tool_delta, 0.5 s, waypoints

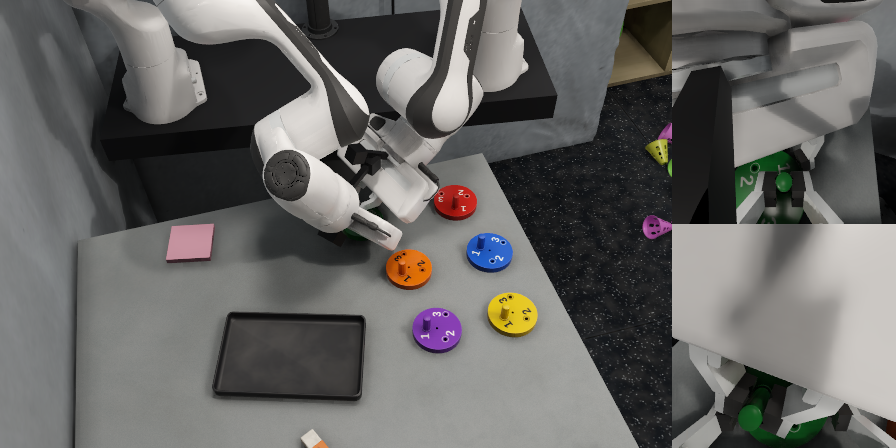R -30 939 807, 31 86 41, 79 0 -61, 73. L -30 916 832, -71 54 -45, -54 0 84, 11. Camera 956, -5 76 65, 100 7 0

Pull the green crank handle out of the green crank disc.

R499500500500500500507 L504500497500500500489
